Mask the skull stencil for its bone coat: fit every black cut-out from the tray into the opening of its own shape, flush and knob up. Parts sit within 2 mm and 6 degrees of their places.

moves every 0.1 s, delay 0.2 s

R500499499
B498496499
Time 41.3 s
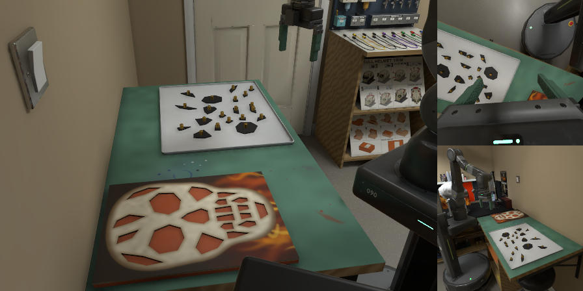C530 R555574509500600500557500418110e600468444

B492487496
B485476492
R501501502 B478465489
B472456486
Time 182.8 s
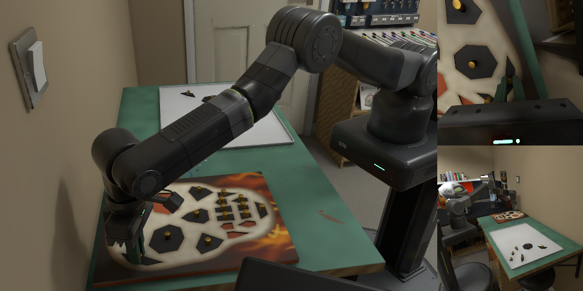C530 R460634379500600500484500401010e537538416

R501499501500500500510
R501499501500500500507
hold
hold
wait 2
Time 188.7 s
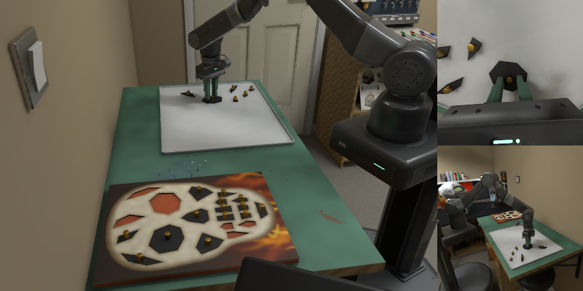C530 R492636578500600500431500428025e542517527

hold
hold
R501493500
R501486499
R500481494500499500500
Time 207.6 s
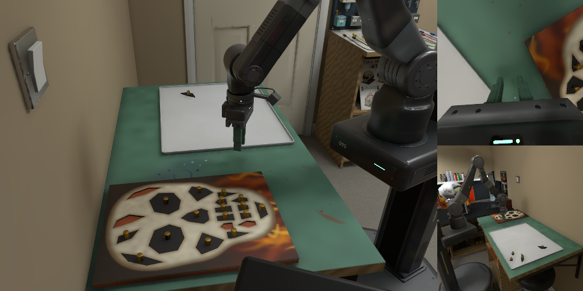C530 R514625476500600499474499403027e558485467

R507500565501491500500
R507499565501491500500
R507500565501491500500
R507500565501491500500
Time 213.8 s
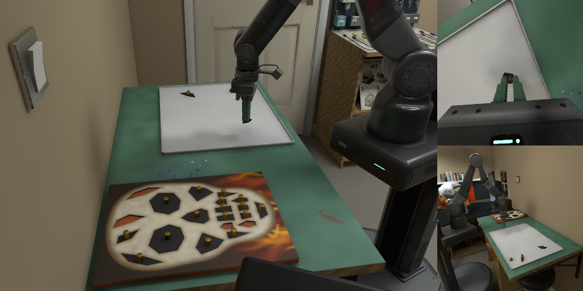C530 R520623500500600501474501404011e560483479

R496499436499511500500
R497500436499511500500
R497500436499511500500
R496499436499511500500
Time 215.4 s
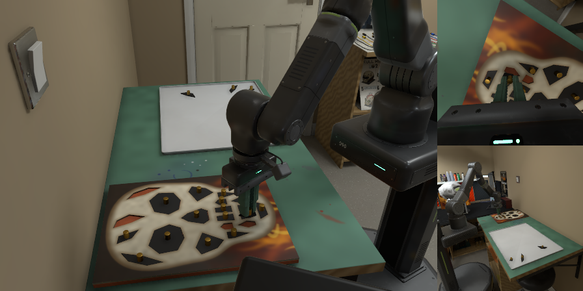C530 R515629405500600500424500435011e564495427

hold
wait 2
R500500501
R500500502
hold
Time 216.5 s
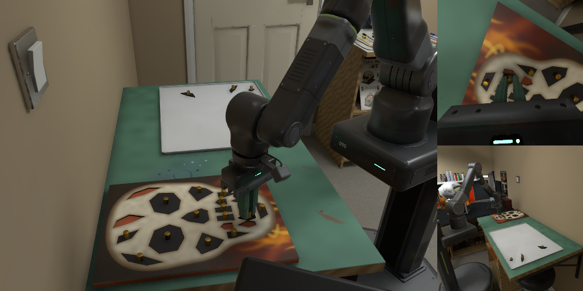C530 R515630405500600500424500435011e564495427

R501509501
R501507501
R501504500
hold
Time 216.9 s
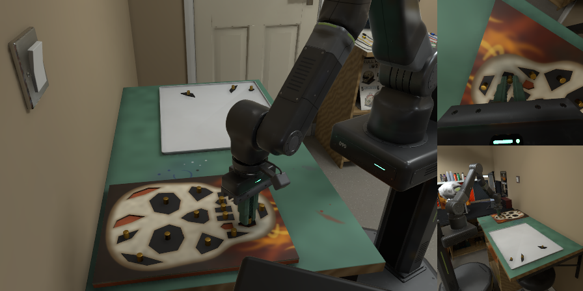C530 R515634405500600500424500435011e562498425

hold
hold
R500500501500501500510
R500500501500501500507
hold
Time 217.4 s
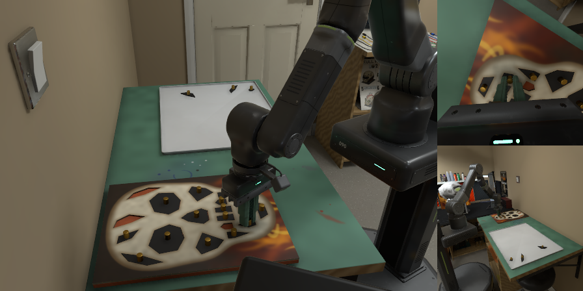C530 R515634405500600500424500435011e562498425

R501499501
hold
hold
hold
hold
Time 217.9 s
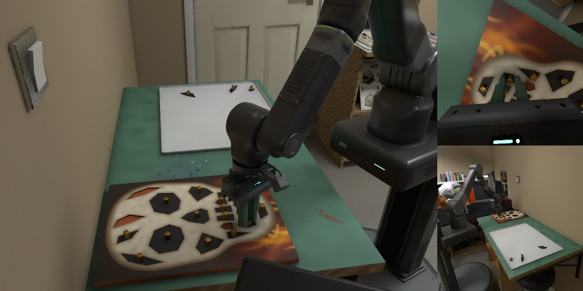C530 R515634405500600500423500436018e562498425

R501495500
R500490501
R499486506
R497485513500499500509
R495486524
R493487535
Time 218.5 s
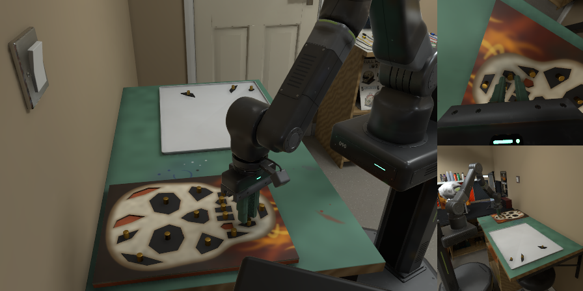C530 R515630406500600500424500435018e563495428

R490490547
R487493556500499501500
R486497562
R486498563500498500500
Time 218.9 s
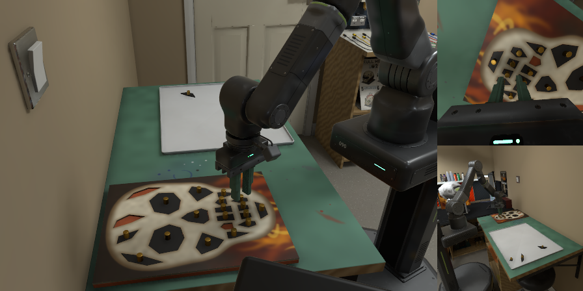C530 R511625423500600500424500435027e561490440

R485499563
R485500563501499500500
R486500563501499500500
R486499563
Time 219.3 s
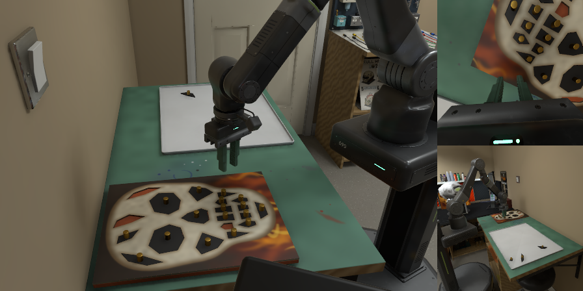C530 R504625451500600499426499433027e555489455

R486499563501499500500
R486500563501498500500
R485500563
R486499563501499501500
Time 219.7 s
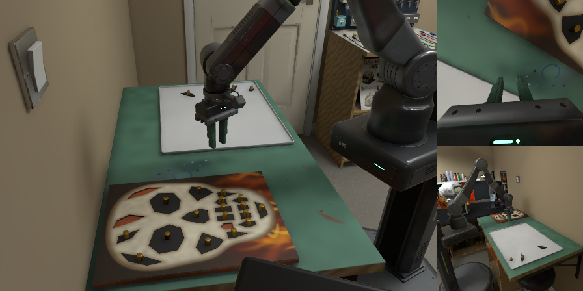C530 R497625478500600499427500432027e549491470

R486499563501499501500
R486499562
R485500562500499500500
R486499562
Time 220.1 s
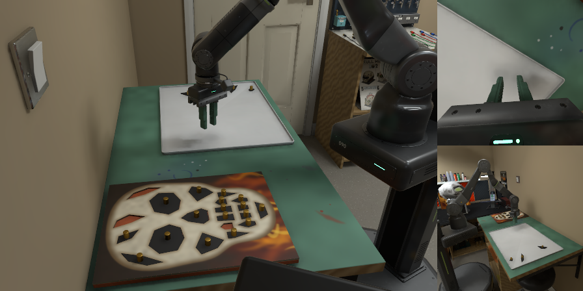C530 R490625506500600499428500431027e545496486

R487499562501499500500
R486499562501498500500
R486499562
R486500563501499501500
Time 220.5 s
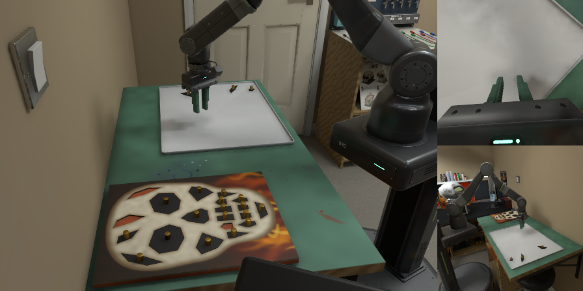C530 R483625533500600499429500429027e541504502

R486502562501499501500
R486504562
R487507561500499500500
R487508558
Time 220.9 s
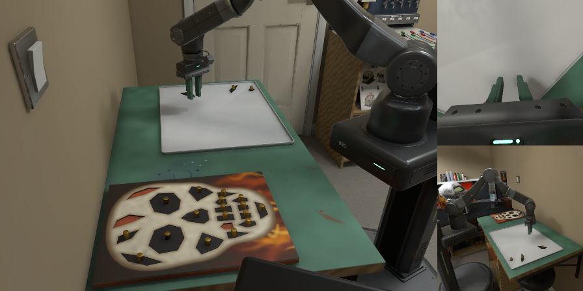C530 R476626561500600499431500428027e537517517

R489508549501499501500
R492507539501499501500
R495505527
R497503516
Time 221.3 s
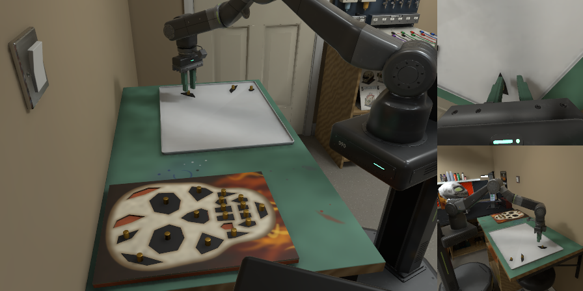C530 R470629584500600499432500427027e533535529

R499500507
R500500501
hold
hold
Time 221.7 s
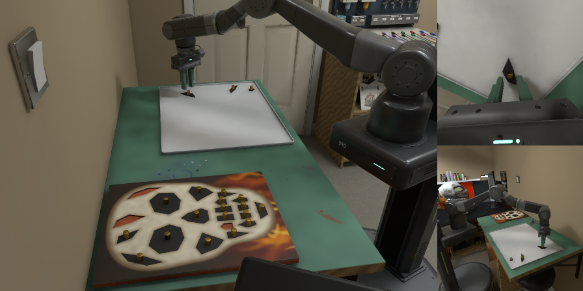C530 R469631591500600500432500427027e533540531

hold
hold
R502498499
R502498498
hold
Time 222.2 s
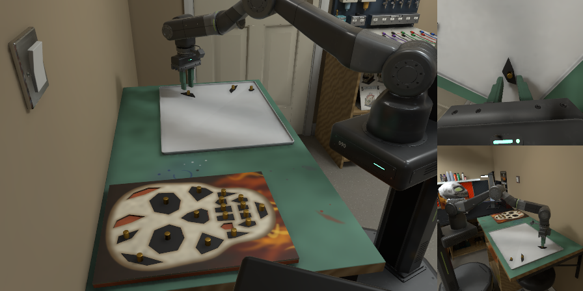C530 R469631591500600500432500427027e533539531

hold
hold
R501504500
R501510500
R501512500
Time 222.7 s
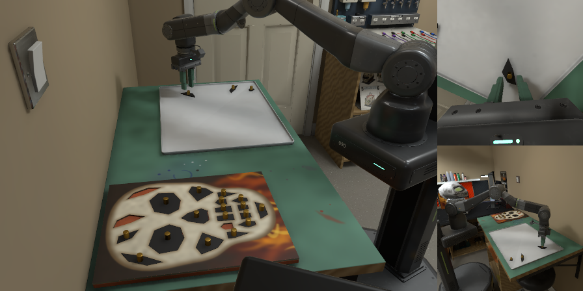C530 R469632590500600500432500427027e533540531

R501509500500499500473
R501505499
R501502499
hold
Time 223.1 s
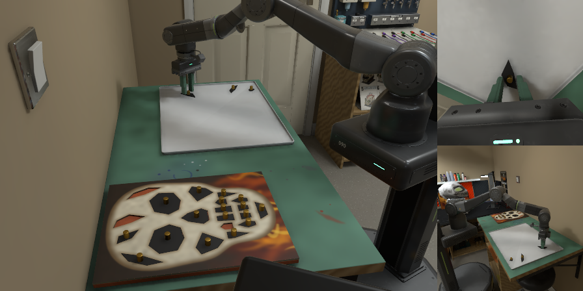C530 R469636590500600500432500426027e532542532

hold
hold
R502493499
R502486499
R500481495
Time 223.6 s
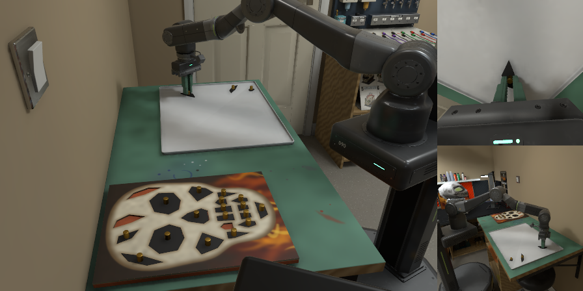C530 R469636590500600500432500426011e532542532

R499480488500498500500
R498479476500496500500
R497481464500494500500
R495485452500492500500
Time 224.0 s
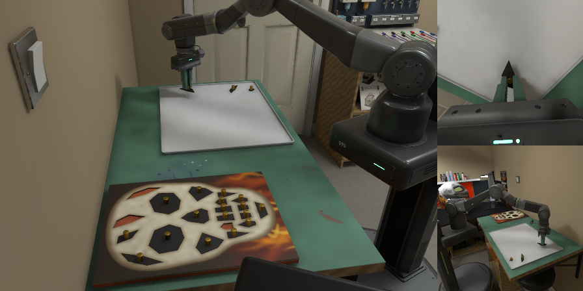C530 R469628587500600500434500425011e533534528

R494490443500490500500
R494494438500489500500
R494497437500489500500
R493499437500489500500
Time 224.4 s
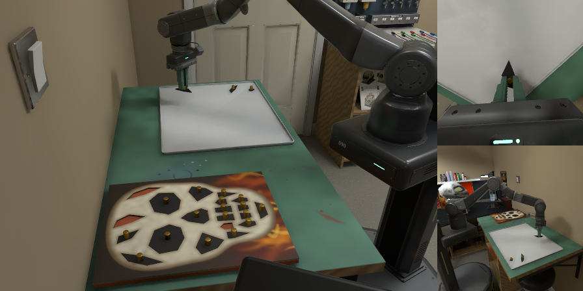C530 R466623565500600500444500417011e533520514

R493499437499489500500
R494499437499489500500
R494499437500489500500
R494499436500489500500
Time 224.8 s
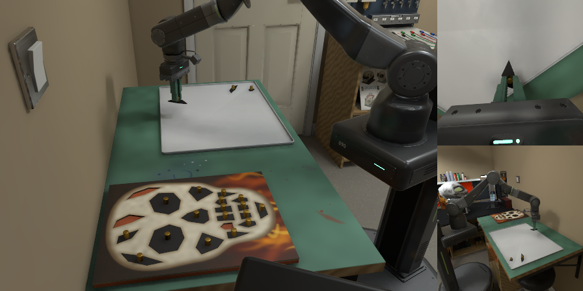C530 R463623537500600500459500409011e532513499

R493498436500490500500
R493499437499490500500
R493499437499489500500
R493499437500489500500
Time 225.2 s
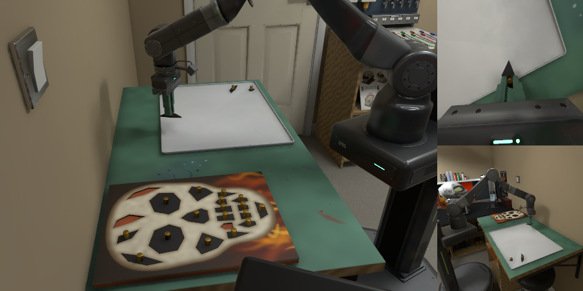C530 R460623509500600500474500403011e532510484

R493499437500489500500
R494499437499489500500
R494499437499489500500
R494499436500489501500
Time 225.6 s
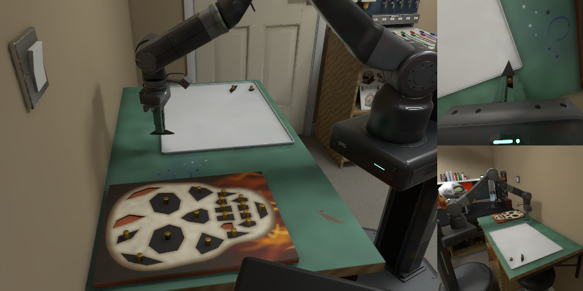C530 R457623482501600500491500400011e532511469

R493499436500489501500
R493499437499489500500
R493500437499489500500
R494502437500489500500
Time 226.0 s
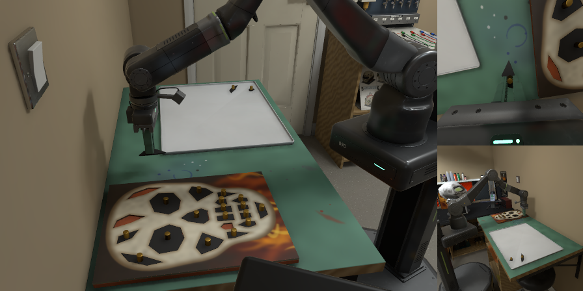C530 R454623454500600500508500400011e532515454

R494504437500489500500
R494506440499490500500
R494508445499491501500
R495508456500492501500
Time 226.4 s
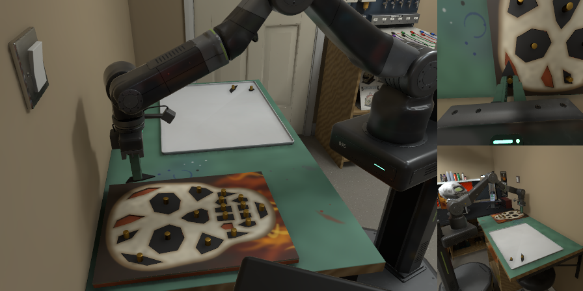C530 R450625423501600500526500403011e531524439

R497507467500494500500
R498505480499496500500
R500503491
R501501497
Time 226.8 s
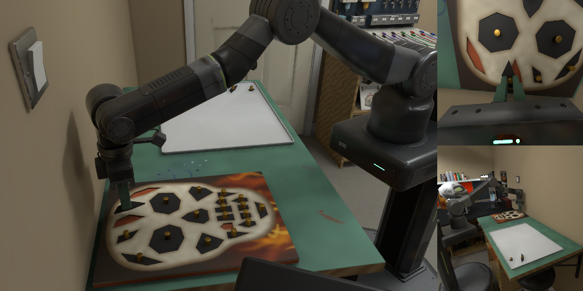C530 R449628408501600500534500406011e530533431

hold
hold
hold
hold
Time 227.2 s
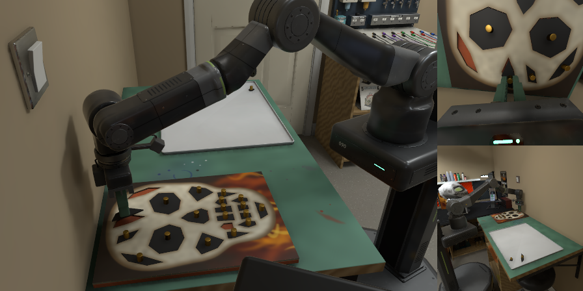C530 R449629407500600500535500406011e530533431

hold
R500499502
hold
R501499501
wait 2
R501503500
R501508500500499500500
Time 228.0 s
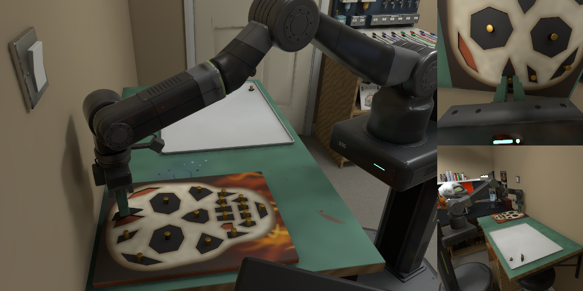C530 R448629407500600500535500406011e530533431

R501510499
R501508500
R501506500
R501504501
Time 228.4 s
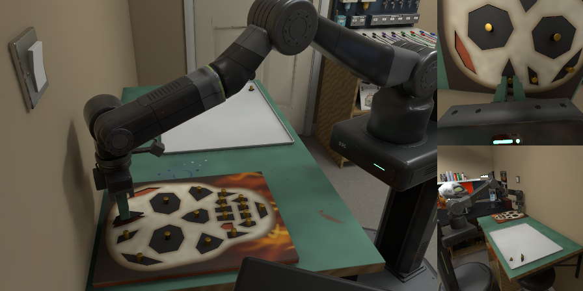C530 R448632407501600500536500407011e530535430

R501502500
hold
hold
hold
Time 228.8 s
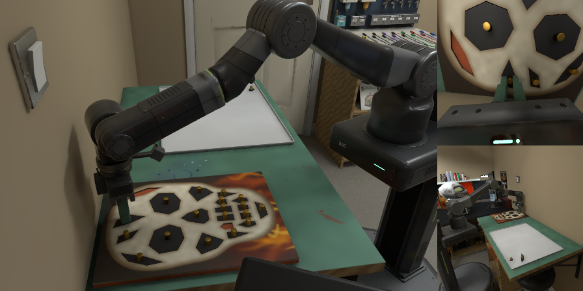C530 R448634407501600500536500407011e529536430

R501499500500500501510
R501499500500500501507
R501499501500500500500
hold
hold
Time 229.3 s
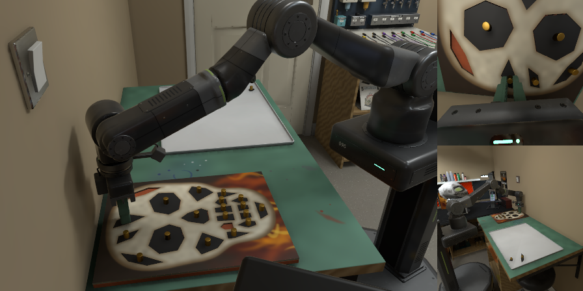C530 R448634407500600500536500407021e530536430

hold
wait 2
R501495500
R501490501
R503486505
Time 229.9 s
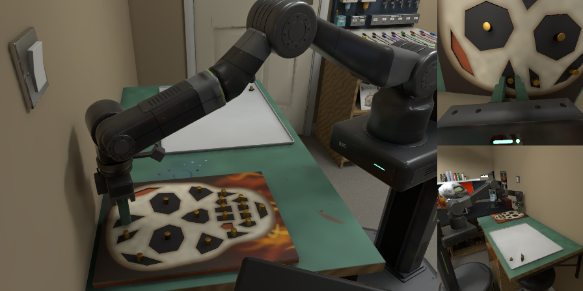C530 R448633407500600500536500407018e530536430

R505486512500500500509
R508485523
R512487534500501500500
R516489546
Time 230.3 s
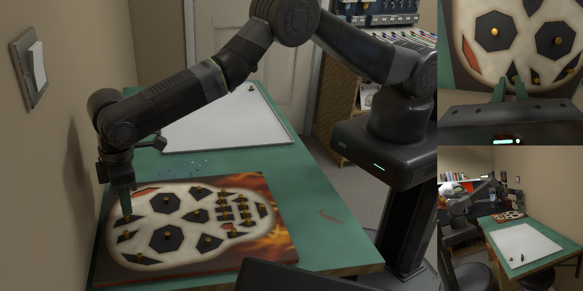C530 R450628412500600500536500407018e531528434

R519493555
R521496560
R522498561500501500500
R522499561
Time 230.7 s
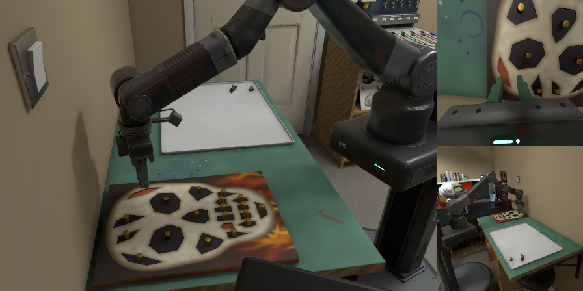C530 R458625435500600499535500406027e534514446

R521499561501501500500
R521499561
R522499561500501499500
R522499561
